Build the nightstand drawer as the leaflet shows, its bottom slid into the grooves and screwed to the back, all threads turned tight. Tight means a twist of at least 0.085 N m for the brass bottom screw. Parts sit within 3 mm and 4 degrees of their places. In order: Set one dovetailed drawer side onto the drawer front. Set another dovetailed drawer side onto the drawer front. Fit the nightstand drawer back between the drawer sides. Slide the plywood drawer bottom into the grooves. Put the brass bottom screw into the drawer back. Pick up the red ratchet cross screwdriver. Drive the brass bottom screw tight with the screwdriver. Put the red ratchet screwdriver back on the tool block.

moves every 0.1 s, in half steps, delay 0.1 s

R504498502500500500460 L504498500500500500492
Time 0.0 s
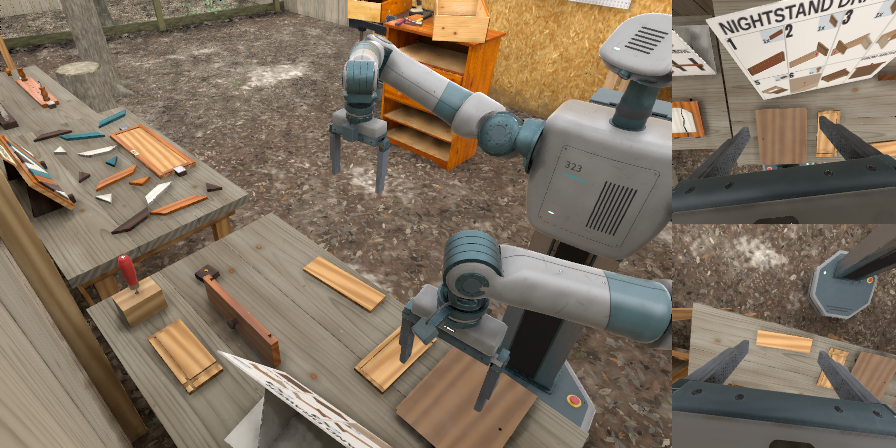C538 R514649483500600500577500437128e531595566 L544663351500600500423500563128e628609340

R504498502500500500460 L502504508
R504498502500500500460 L501514520
R502498500500500500460 L499532546500502500500
R502498500500500500460 L496550570500504500500
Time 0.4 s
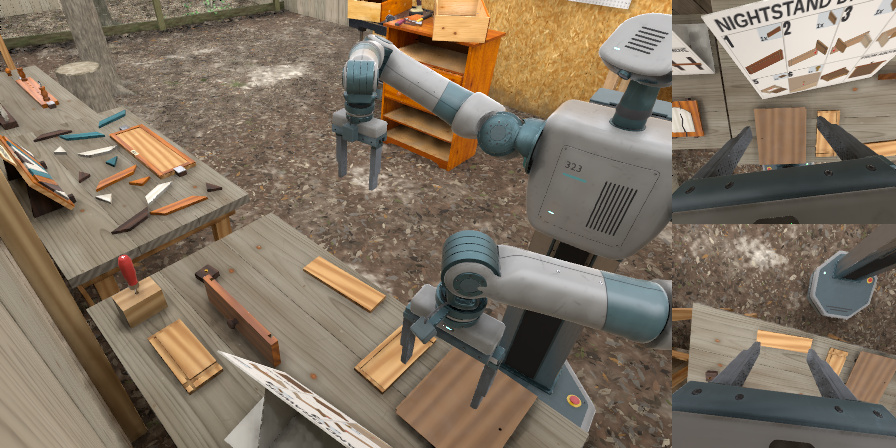C538 R514649483500600500577500437055e531595566 L544666353500600500423500564120e627610341

R502498500500500500490 L496566592500506500500
L494574605500506500500
R504498502 L495578611500506500500
L493580611500506502500
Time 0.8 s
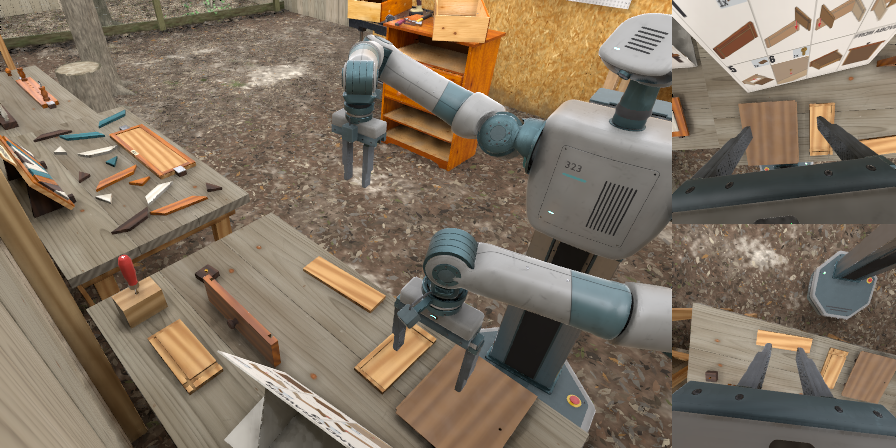C538 R514649483501600500577500437045e530595566 L542678370501600500425501566120e623617344

L493582611500506502500
L493582611502506502500
L495582611502508500500
L493580611
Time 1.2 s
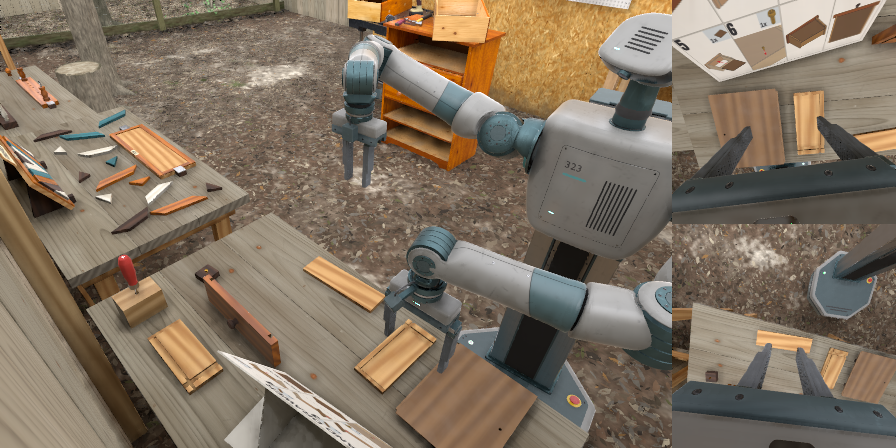C538 R514649483501600500577500437045e530595566 L540690386500600500427500568120e619624349

L494582605500506500500
L494582597500506502500
L497586576
L499586552
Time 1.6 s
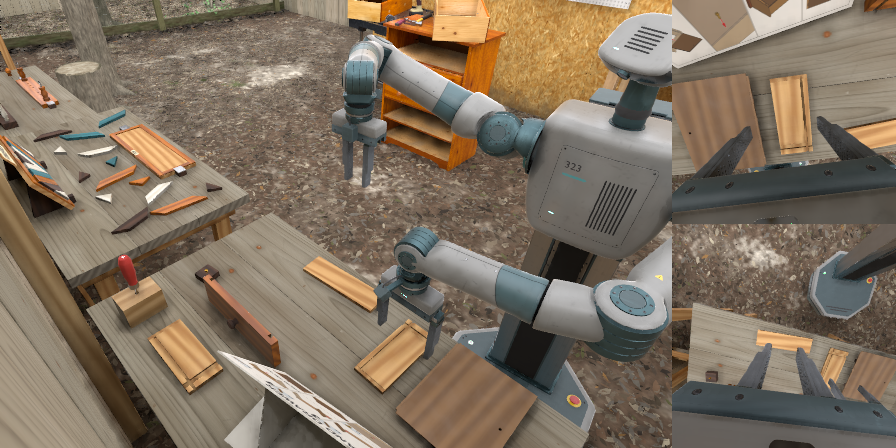C538 R514649484501600500577500437045e530595566 L539706405500600500430500571120e611634360

L502576526500502500500
L503560512
L502538502
hold
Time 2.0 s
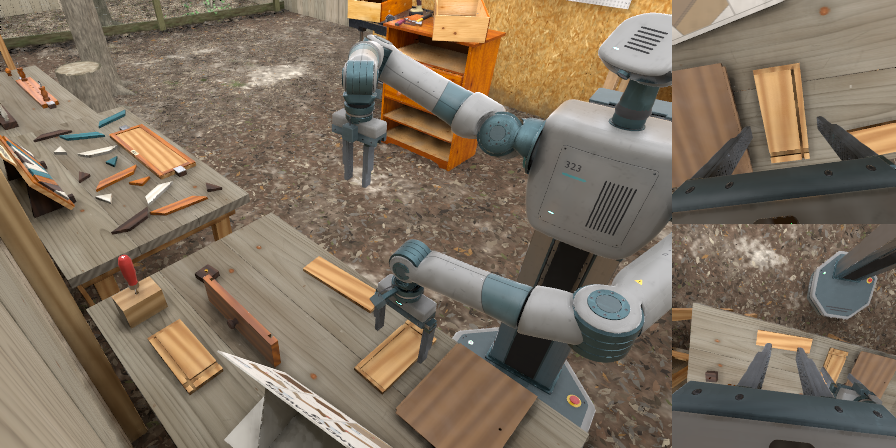C538 R514649483501600500577500437045e530595566 L538718408500600500431501572120e610641363

hold
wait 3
L504498500
R506496500 L506496500
hold
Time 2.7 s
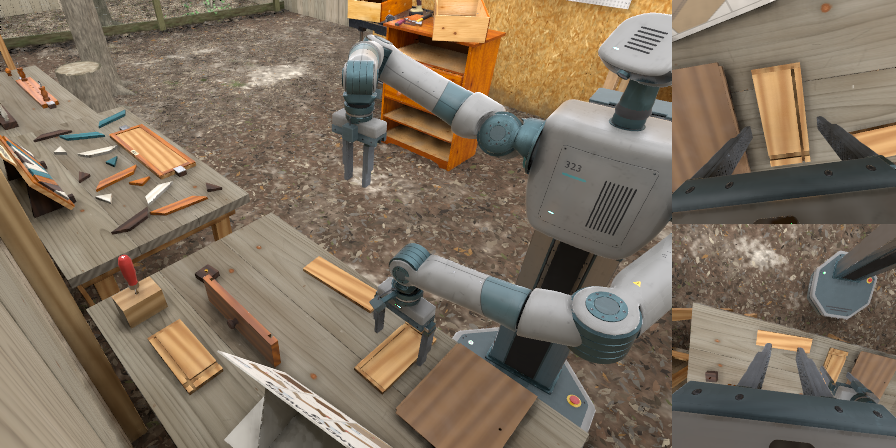C538 R514649483501600500577500437045e530595566 L538719408500600500431500572120e610641363

hold
R504496502
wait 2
R504498500
L502506500
L502514500
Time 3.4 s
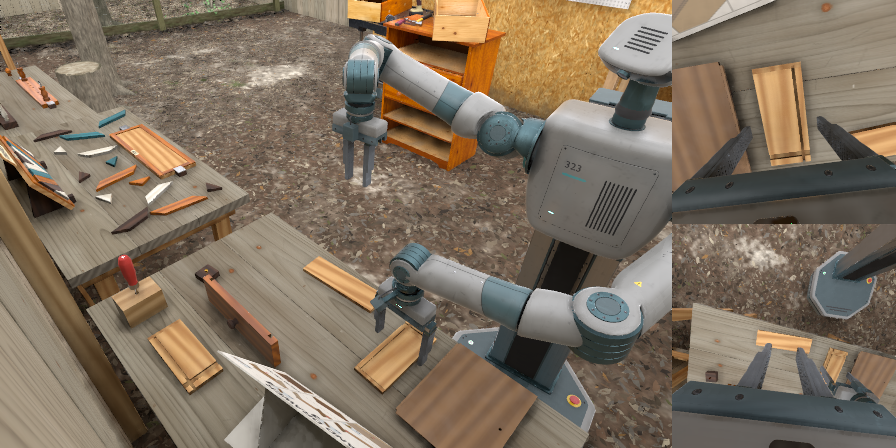C538 R514649484501600500577500437045e531595566 L539719408500600500431500572120e610641363

L500528500
L500536502
L500538502
L500530500
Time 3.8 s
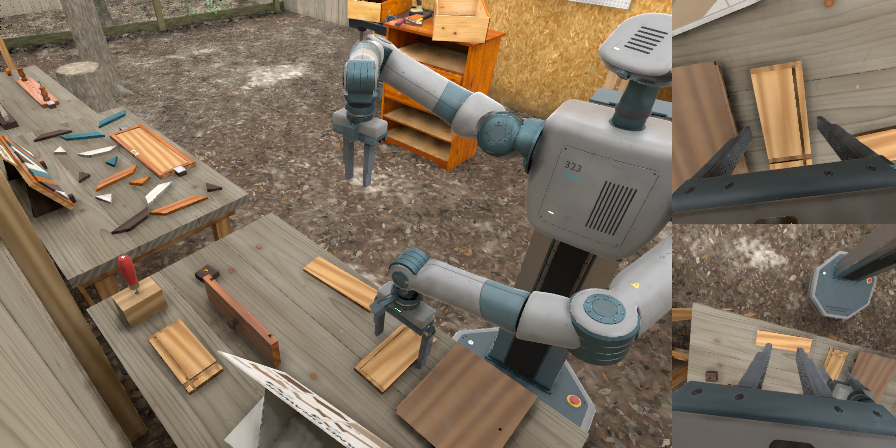C538 R514649483501600500577500437045e530595566 L538724408501600500431500572120e610645364

hold
L502506500
hold
hold
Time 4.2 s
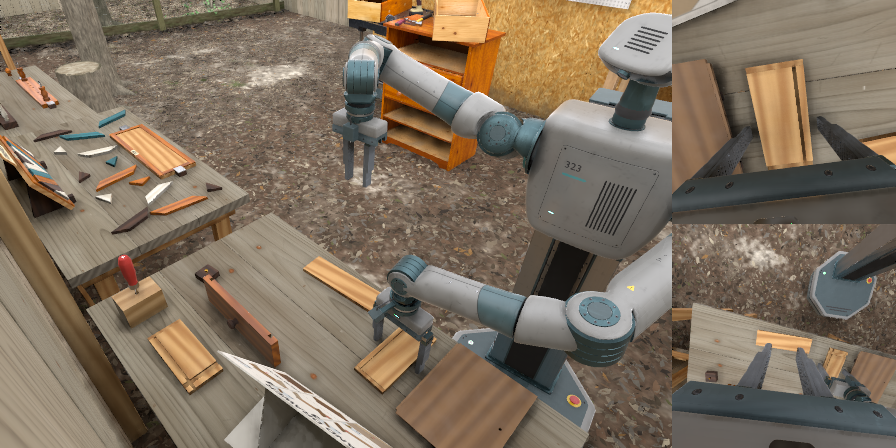C538 R514649483501600500577500437045e530595566 L538727408500600500431500572120e610646364

L502498502500500502460
L502498502502500502460
L504498500502500500460
L502498500500500500490
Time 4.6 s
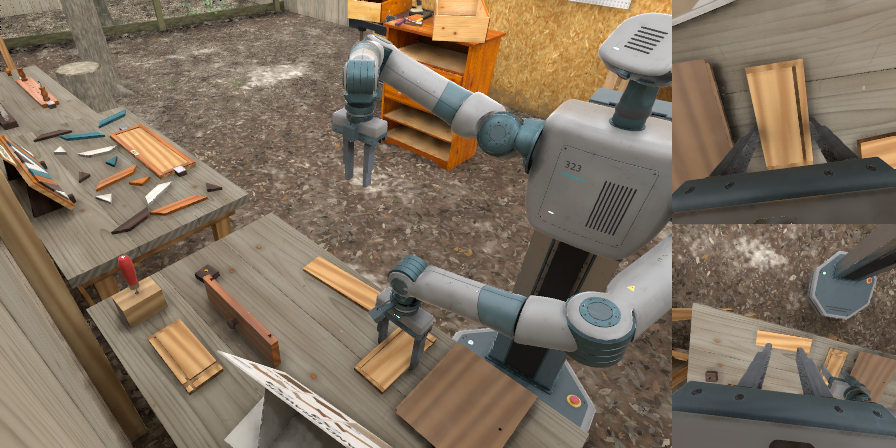C538 R514649483501600500577500437045e530595566 L538727408500600500431500572089e610646364

L504498500500500500490
L502498500500498500490
hold
hold
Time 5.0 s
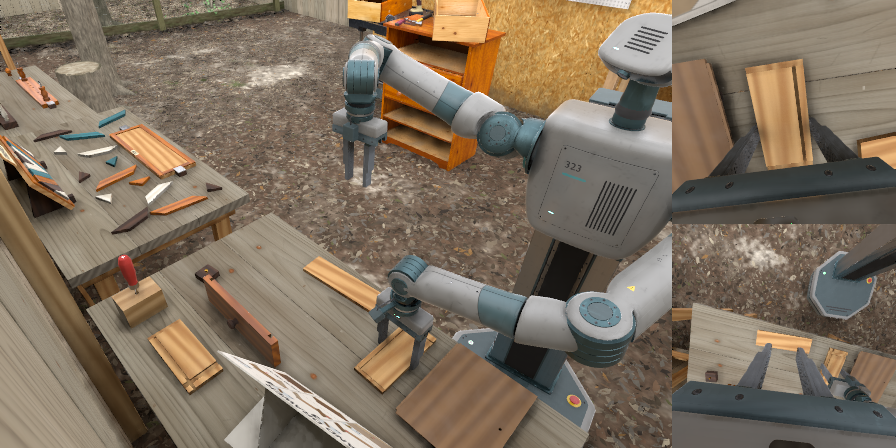C538 R514649483501600500577500437045e530595566 L538727408500600500430500572089e610646364

hold
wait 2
R502500494498512498500 L504482502
R497506488494526494500 L502462502502500502500
R492514474489550489500 L492430508504502504500
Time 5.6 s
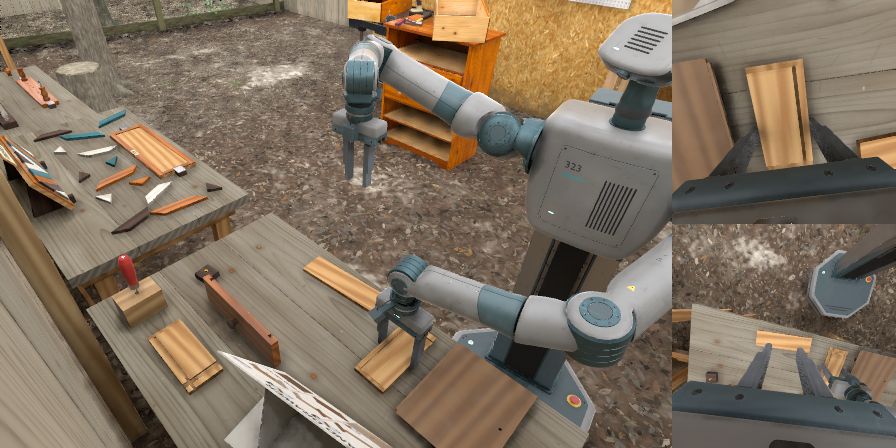C538 R514650483502600499574498432045e530595565 L538725408500600500430500571089e610645364

R488520465487570481500 L479408519510504507500
R483524455484586475500e489508491 L458394537517506515500
R481526449486594471500e490506493 L441392554525506521500
R481528447488598467500 L428392564530508526500
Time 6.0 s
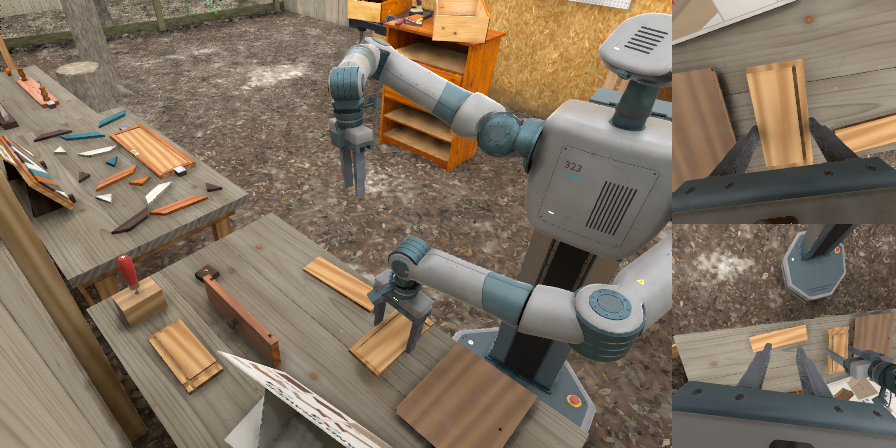C538 R512653477511599490542486410045e529596565 L533711412495600507432491573089e610640362

R481526447490598465500 L424394569534508528500
R481526447494596460500 L422396569534508530500
R481526447495596456500 L426402565532508528500
R481526447497594452500 L441420552526506525500
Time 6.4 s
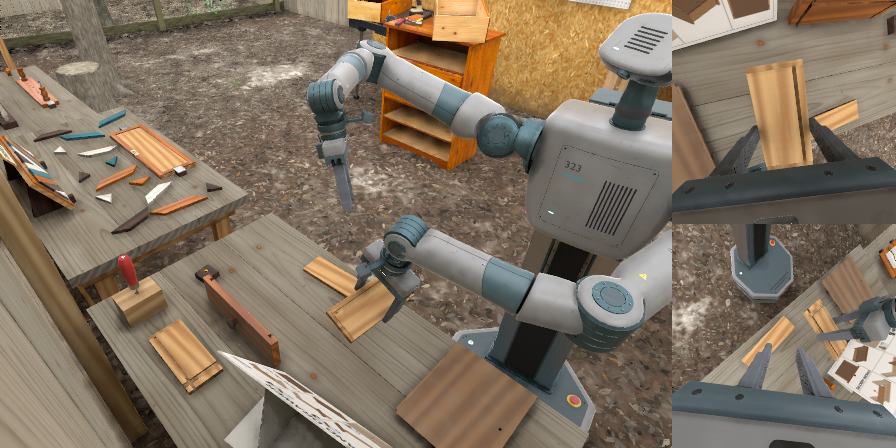C538 R508658468522594476483479404045e527598563 L520694423480595526439467572089e608636364

R479526449501592450500e479528483 L458442537517504519500
R481524449503588446500e477534481 L479466521511502511500
R479522449507586444500e475540479 L493482510
R481522449508584439500e472544476
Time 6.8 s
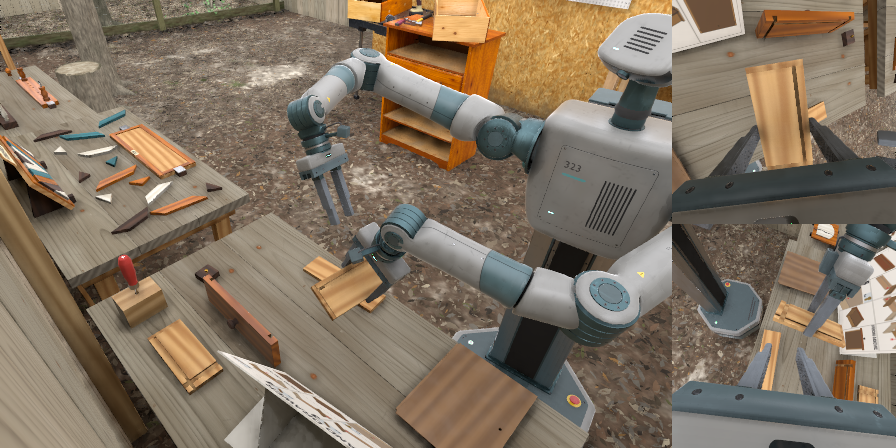C538 R504663458535585460427497431045e523604559 L513685429472589536444454569089e607635366

R481524451510580439500e474530473
R481522455512572439500e476498465
R484520459513564443500e480480465
R484518459515560441500e477464453
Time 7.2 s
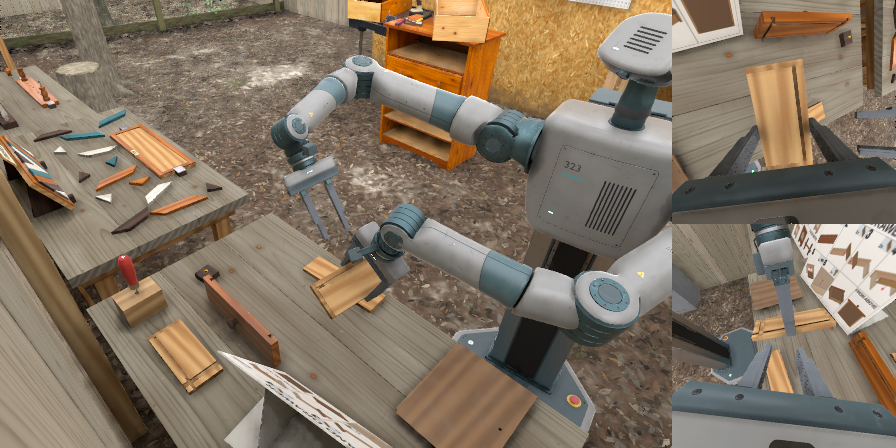C538 R500667451543575450411528465045e520606556 L513684430472589536444454569089e607635366

R483518455516562437500e473466444
R479520453520564429500
R479520451521564423500
R479522449523560420500
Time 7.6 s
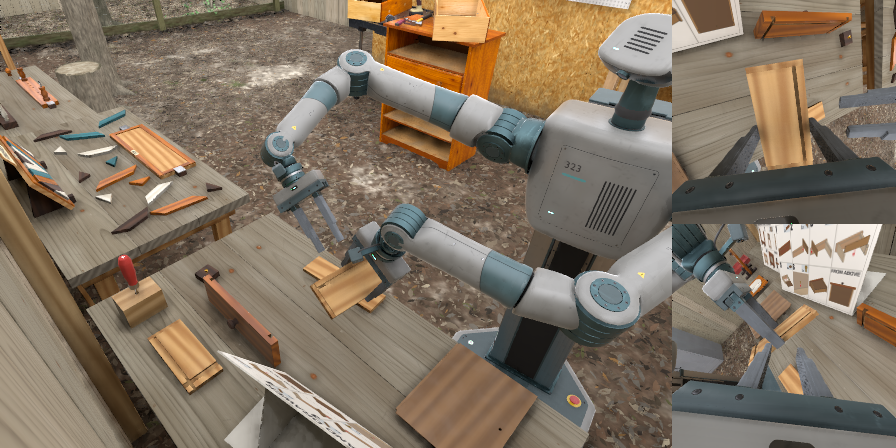C538 R497671443550563441422563501045e515600547 L513684430472589536444454569089e607635366

R483522449524554424500
R493524446522544433500
R509528443515534449500
R525530442510522467500
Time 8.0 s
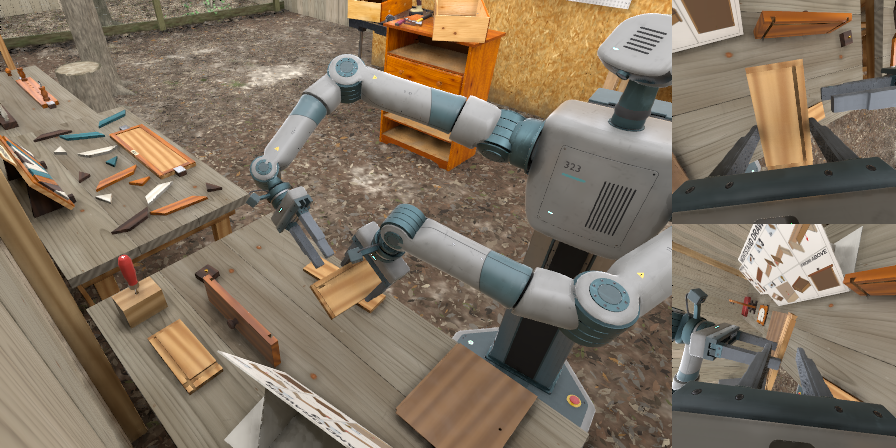C538 R494676433556547432464588532045e508600532 L513684429472589536444454569089e607635366

R537532444
R541528451
R534522462
R525516474
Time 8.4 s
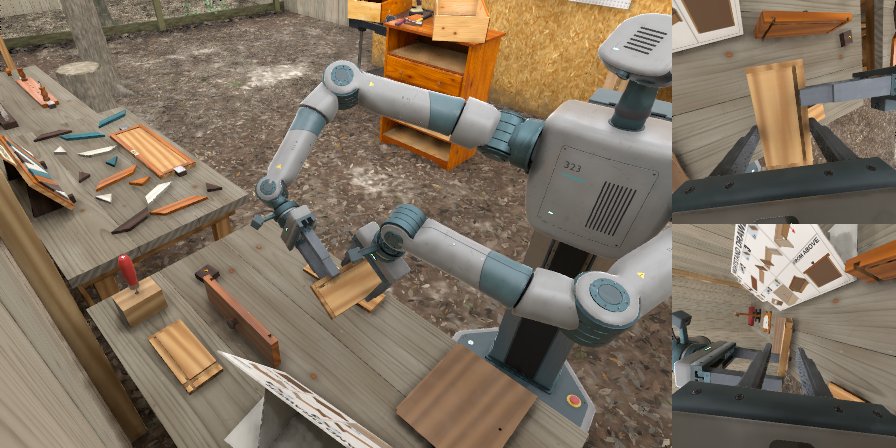C538 R500681424556545431472589536045e506602526 L513684429472589536444454569089e607635366

R513506487
hold
hold
hold
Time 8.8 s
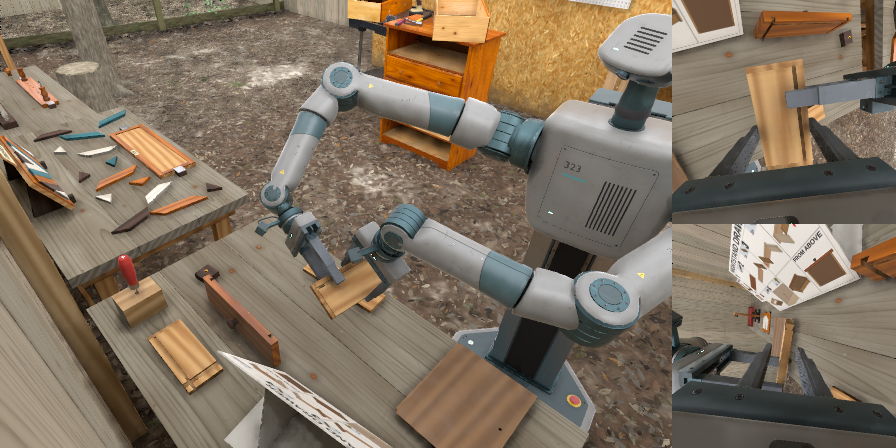C538 R501682422556545430472589535045e506602525 L513684430472589536444454569089e607635366

R504498500500500500460
R504498500500500500460
R504498500500500500460
R504496502500500500487
R504496502
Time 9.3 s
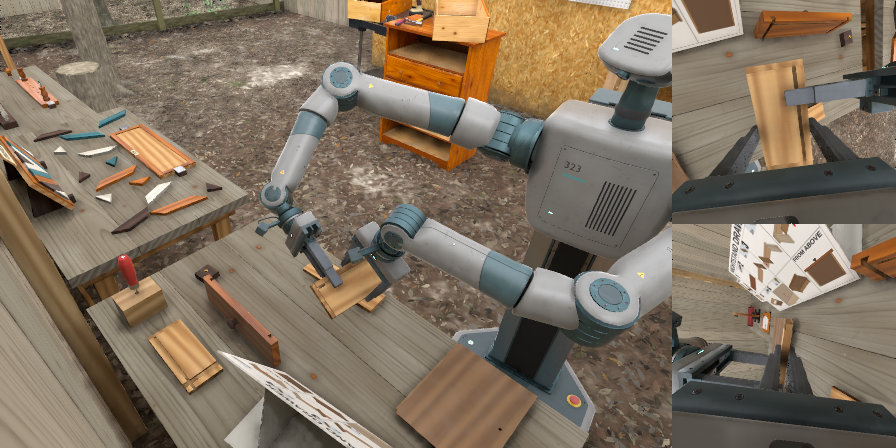C538 R501682422556545431472589535012e506602525 L513684429472589536444454569090e607635366

hold
hold
L502498500500500502525
hold
hold
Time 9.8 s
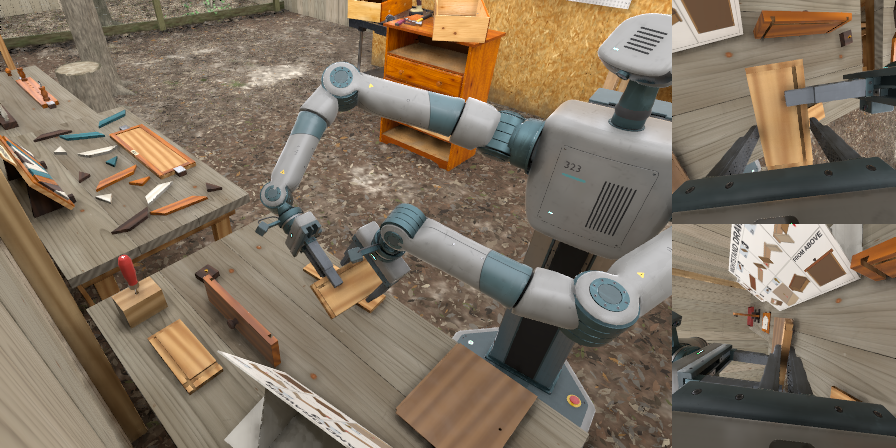C538 R501682422556545431472589535011e506602525 L513684429472589536445454569115e607635366

hold
L506494500
L510482493
L521470485498500498500
R502496500 L542462471494500496500e514482473
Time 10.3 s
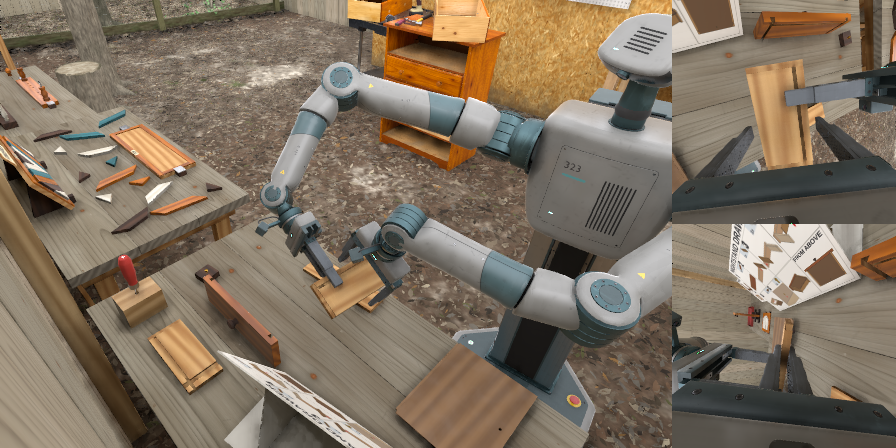C538 R501682422556545430472589535011e506602525 L513684429471589536445454569114e607635365

R494496504502500504500 L568468458490500493500
R477498515511500509500 L595492446483500487500
R450498531519498519500 L615516441479500483500
R417498549532498530500 L629536440475500479500
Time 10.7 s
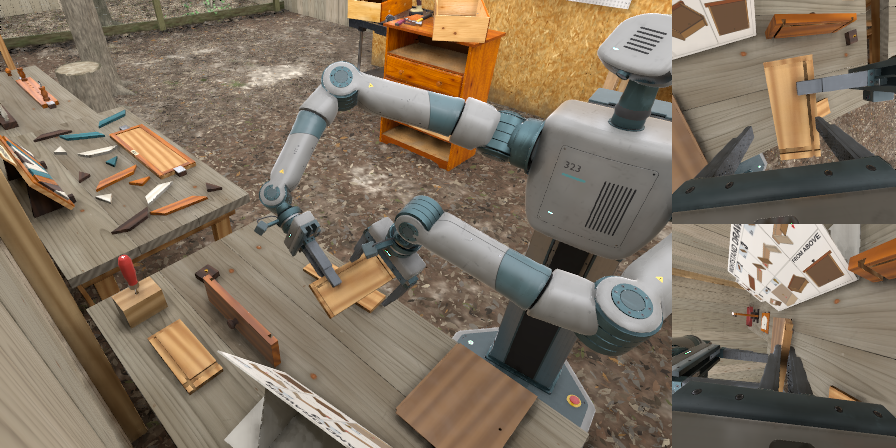C538 R499683424555549432469587538011e506599524 L524679422475592530442461572114e613631356

R388498565542496538500 L635544440473502478500
R370498576549496543500 L637546440472502476500
R363496582551496545500 L637546438472502476500
R361496584553496547500e507434409 L633544440475500477500
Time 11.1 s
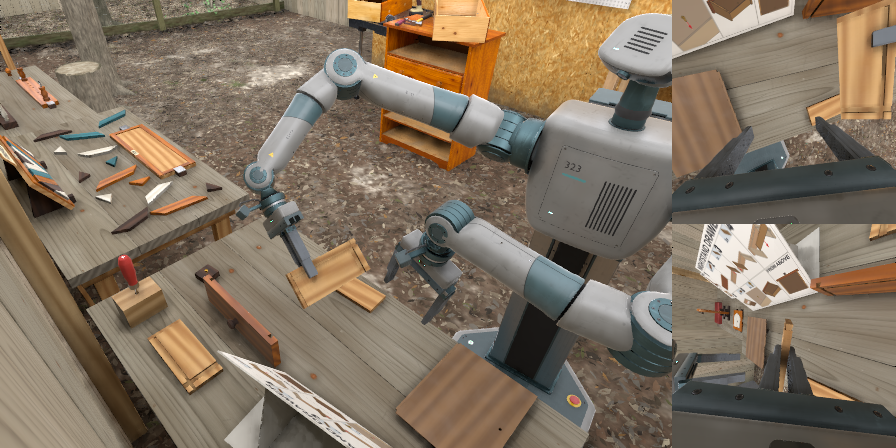C538 R480683434543573447452568555011e508588516 L546687412487598515439480577114e621629346

R359492587553496547500e506444401 L619538447477500479500
R359490587555494547500 L596530458481500483500
R359492585553494545500 L566520470487500487500
R362496578551494543500 L537510486
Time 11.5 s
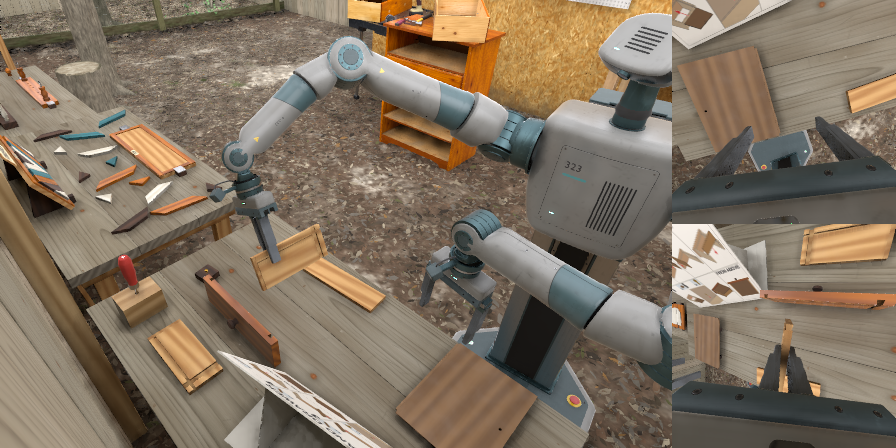C538 R456682448522594473436535569011e509579501 L564693403497600502438496578114e626628341

R370504570544496537500
R385520551534498528500 L506500500
R408532532523498519500
R435536516
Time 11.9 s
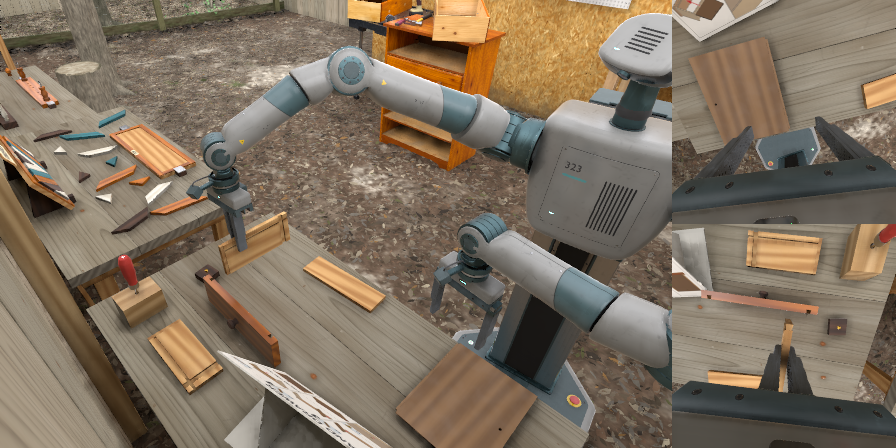C538 R436683458504600495431507572011e507582491 L567694402499600501438499578114e627628340

R460528506
R482514503
hold
hold
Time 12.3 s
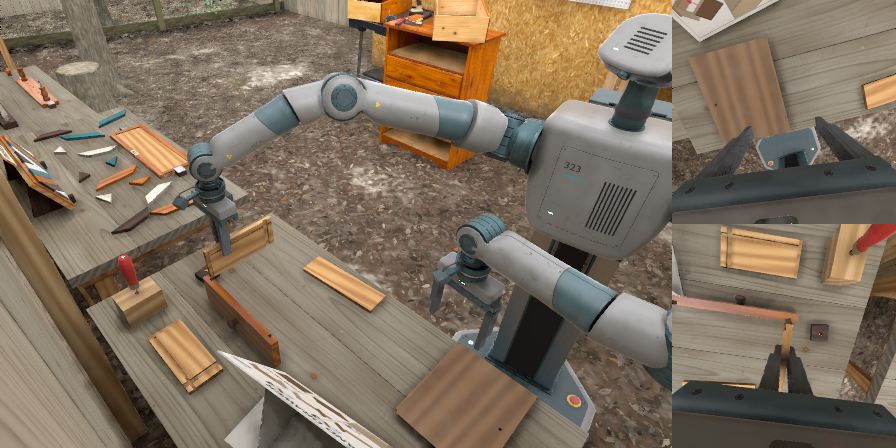C538 R427689460500600500430500572011e504592485 L567694402499600501438499578114e627628340

hold
hold
R506502502
R508506504
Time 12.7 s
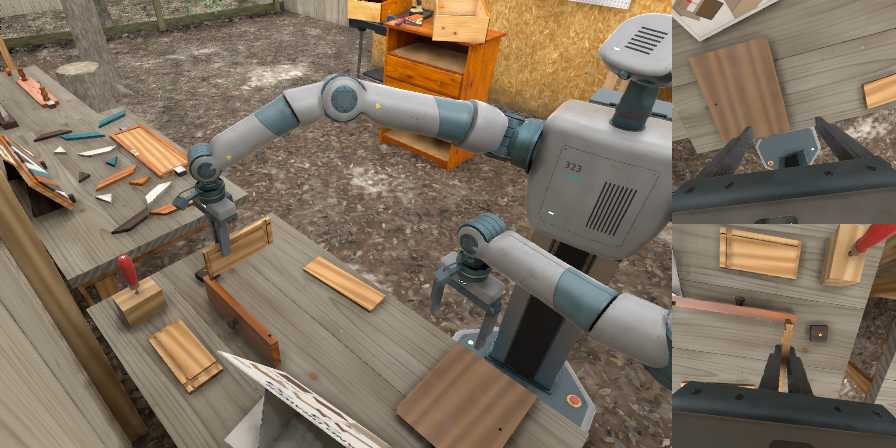C538 R426689460500600500430500572011e504593485 L567694402499600501438499578114e627628340

R508510506
R506508504
R506506502
R504504500
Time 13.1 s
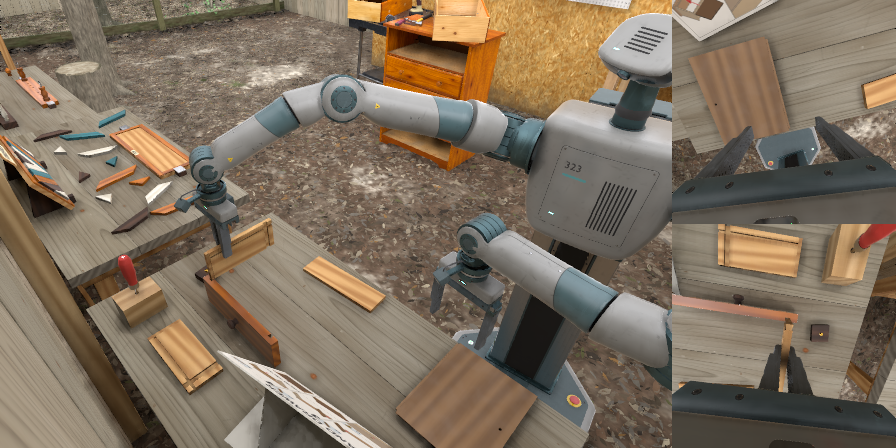C538 R427691461500600500430500572011e504593485 L567694402499600501438499578114e627628340

R504502500
R502500500
R502500498
hold
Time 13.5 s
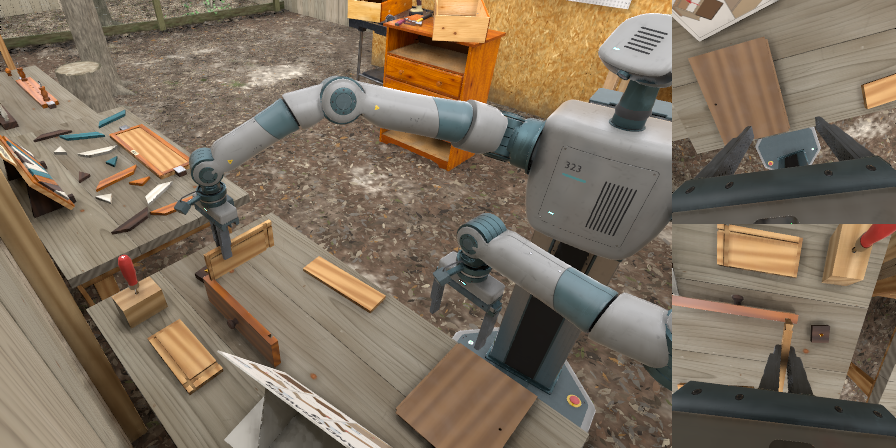C538 R427692460500600500430500572011e504594485 L567694402499600501438499578114e627628340

R504502500
R506504502
hold
hold
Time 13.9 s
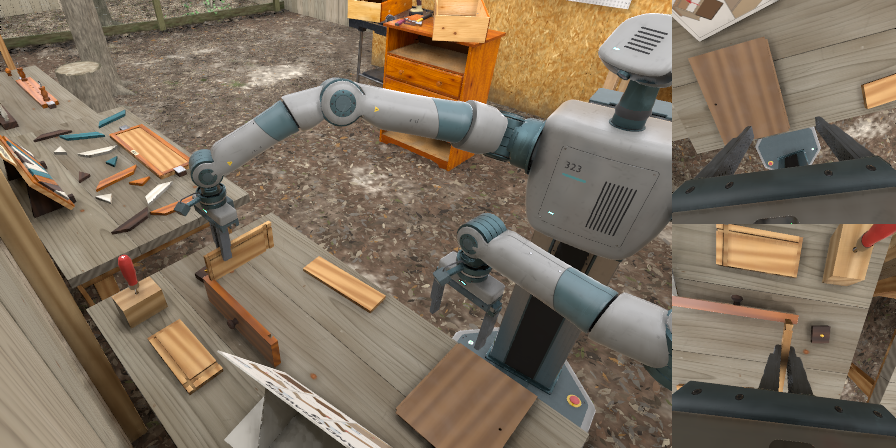C538 R427693460500600500430500572011e504595485 L567694402499600501438499578114e627628340

hold
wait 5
R506508502
R506522502
R504534502
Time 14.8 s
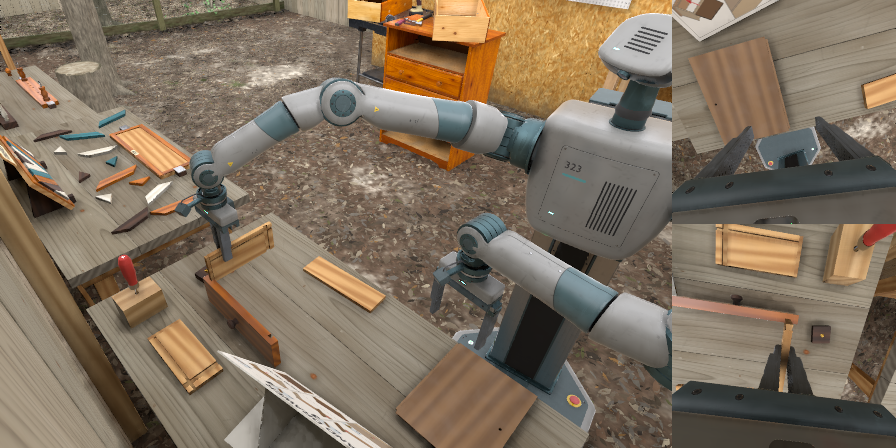C538 R427695460500600500430500572011e503596485 L567694402499600501438499578114e627628340

R504526500
hold
R504500500500500502500
hold
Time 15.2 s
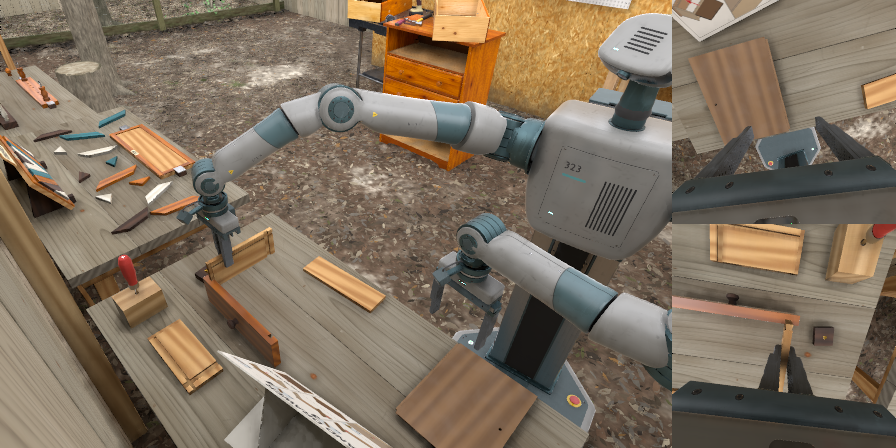C538 R427699460500600500430500572011e503598484 L567694402499600501438499578114e627628340

hold
hold
hold
R504500502 L502504500
R504512502e496530502 L504516500e498524502
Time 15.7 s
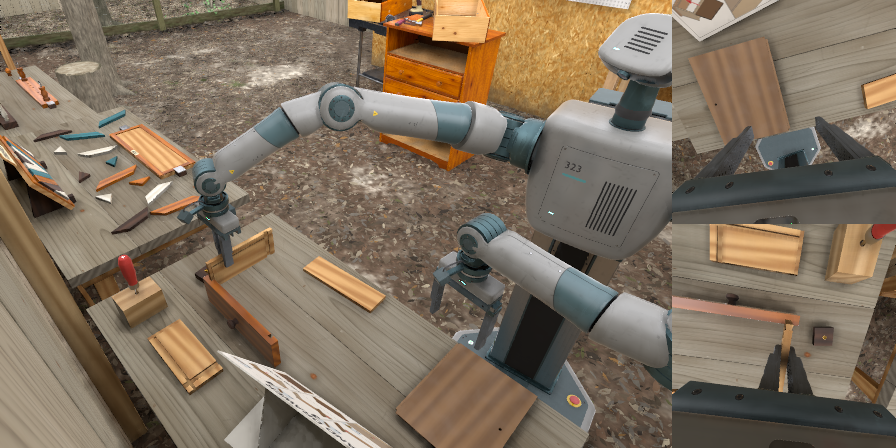C538 R427699460499600500430500572011e503598484 L567694402499600501438499578114e627628340

R504530502e496546502 L504534500e498540502
R504548502e496560498 L504550502e498552502
R504548500e498560494 L502550500e496550502
R504546500e498560492 L502546500e496548502
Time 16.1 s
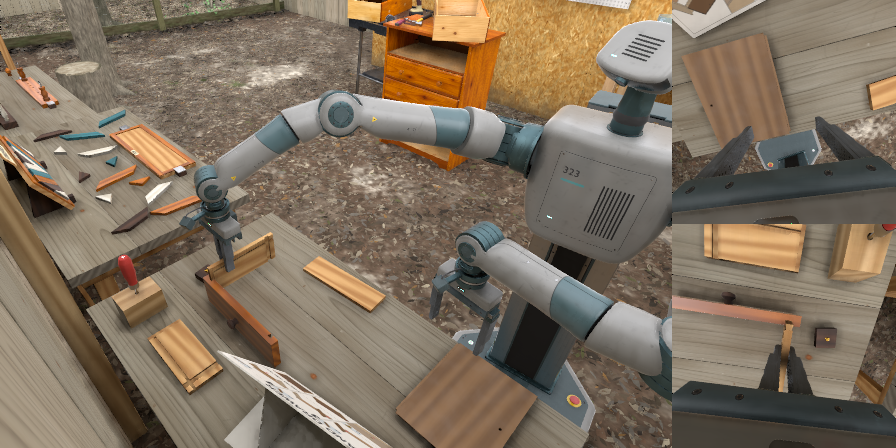C538 R427705460499600500430500571011e503602485 L567700402499600501438499578114e627633340

R504540500e500556494 L502540500e498546502
R506536502e500554494 L504538502e498544502
R504530502e500552494 L504532502e496542502
Re500538494 L502520500
